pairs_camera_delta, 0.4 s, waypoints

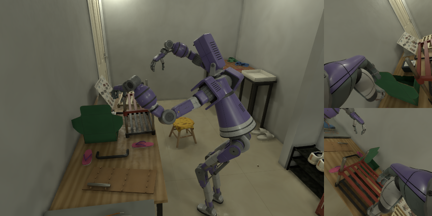R -31 -328 1736, 1 90 43, -90 19 -38, 71, tips 15 4 125, 21 89 125, 4 90 125, -12 90 121. L -285 -63 1367, -26 76 60, 75 55 -37, 30, tips 15 -24 124, 21 -69 125, 4 -70 125, -13 -70 121. Base. Camera 955, -1 -90 -43

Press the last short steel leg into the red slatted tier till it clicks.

R: position x=+0 y=+0 z=+0 rotation rx=-0.1 ry=+0.0 rz=+0.0 grip=+1 thumb thumb_x=+0 thumb_y=-1 thumb_z=+0 middle middle_x=+0 middle_y=+1 middle_z=+0 ring ring_x=+0 ring_y=+0 ring_z=+0 | L: position x=+0 y=+0 z=+0 thumb thumb_x=+0 thumb_y=+0 thumb_z=+0 index index_x=+0 index_y=+0 index_z=+0 middle middle_x=-1 middle_y=+0 middle_z=+0 ring ring_x=+0 ring_y=+0 ring_z=+0 | base forward=+8 left=+8 turn_left=+1.6
